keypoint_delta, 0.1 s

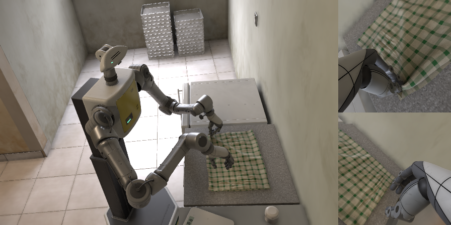R 124 1166 1022, 0 100 0, 99 0 13, 38, tips 14 24 134, 25 78 135, 6 78 135, -11 78 131. L 123 1338 1439, -30 95 8, -92 -31 24, 0, tips 17 -44 135, 27 -54 136, 5 -52 136, -11 -51 131. Camera 1367, -7 62 78, 99 11 0

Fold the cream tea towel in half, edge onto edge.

R500500500496500499505500500t500500500i500500500m500500500r500500500 L507503499501501500501501500t505466483i493519491m501510494r500500500
